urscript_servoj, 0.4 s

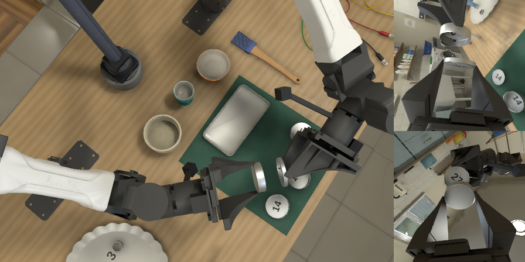R joints 26 -9 146 -50 68 20, 401 -47 201, 66 74 6, -72 62 32, 54. L joints 16 23 95 10 27 64, 443 10 194, 9 -95 -29, -19 27 -95, 55. Camera 348 -148 879, -12 16 -98, 79 62 0
servoj([0.4509, -0.1646, 2.5452, -0.8753, 1.1801, 0.3532]) # right
rq_move(72) # right
servoj([0.2873, 0.4093, 1.6528, 0.1809, 0.4793, 1.1163]) # left
rq_move(68) # left

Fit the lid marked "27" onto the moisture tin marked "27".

servoj([0.4942, -0.0795, 2.4864, -0.8999, 1.2093, 0.3519]) # right
rq_move(89) # right
servoj([0.2854, 0.3950, 1.6631, 0.1787, 0.4619, 1.1570]) # left
rq_move(84) # left
